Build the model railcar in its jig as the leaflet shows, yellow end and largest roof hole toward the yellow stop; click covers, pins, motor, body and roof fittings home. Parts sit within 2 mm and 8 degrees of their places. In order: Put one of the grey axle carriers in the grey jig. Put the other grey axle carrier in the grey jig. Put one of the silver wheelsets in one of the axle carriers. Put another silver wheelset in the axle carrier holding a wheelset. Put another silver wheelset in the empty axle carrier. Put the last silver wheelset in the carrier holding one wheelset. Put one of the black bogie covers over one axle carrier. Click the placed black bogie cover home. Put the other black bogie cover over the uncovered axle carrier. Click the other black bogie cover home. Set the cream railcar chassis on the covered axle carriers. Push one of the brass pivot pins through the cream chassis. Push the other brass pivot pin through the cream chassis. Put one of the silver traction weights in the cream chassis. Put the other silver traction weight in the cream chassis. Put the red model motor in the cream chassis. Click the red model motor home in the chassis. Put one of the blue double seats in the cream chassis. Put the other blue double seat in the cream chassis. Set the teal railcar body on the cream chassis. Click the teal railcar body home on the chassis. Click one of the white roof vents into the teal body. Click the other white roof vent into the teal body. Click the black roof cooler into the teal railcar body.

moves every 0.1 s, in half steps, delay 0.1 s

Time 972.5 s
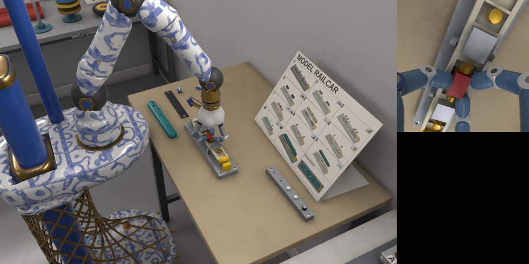C542 R499725488498600504595500532022t500479633i516509632m484509632e449600487

Rt500502499i500499500m501499500
Rt500499500i499500500m500499500
Ri501501500m499500500
Rt500498500i502501500m498501500
Rt500498500i503501500m497501500
Rt500497500i503501500m497501500
Rt500496500i503502500m496502500
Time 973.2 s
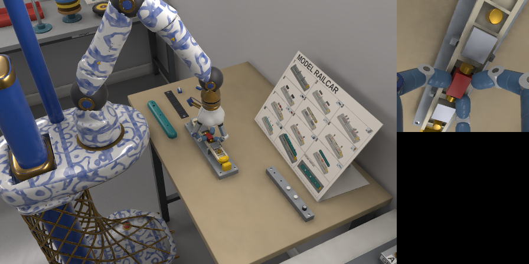C542 R499725488498600504595500532026t500477633i517510632m482510632e449600487

Rt500498500m496502500
Rt500499500m496502500
hold
hold
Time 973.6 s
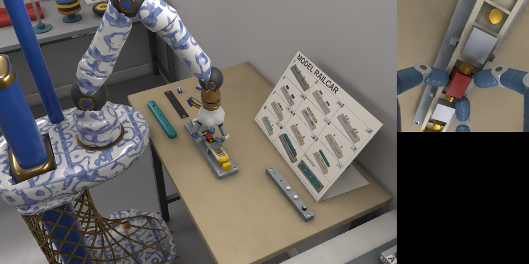C542 R499725488498600504595500532033t500474633i520511632m479512632e449600487

hold
R500492500
R500484500m500499500
R500482500t500501500i501500500m501499500
R500486500t500505500i498499500m502499500
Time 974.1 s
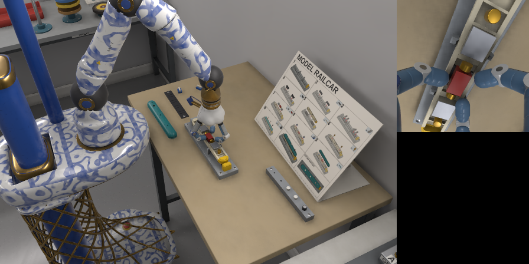C542 R499724488498600504595500532034t500474633i520511632m477513632e448599487

R500492500498500501500t500506500i496498500m504498501
R497498499497500499500
R496500500497500499500t500504500i496498500m504498500
R496500500497500499500t500503500i496498500m505498500
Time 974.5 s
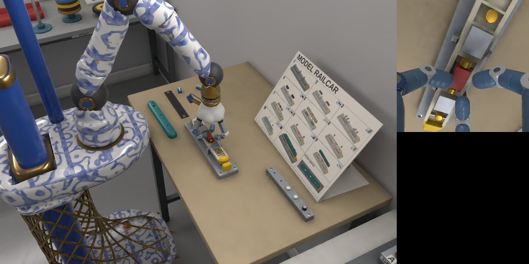C542 R499722488498600503595501532026t500479633i517510632m480511633e447598488

R497500499496500500500t500503500i496498500m505498500
R497500499495500498500t500504500i496498500m505498500
Rt500504500i496497500m505497500
R498500501t500504500i496497500m505497500
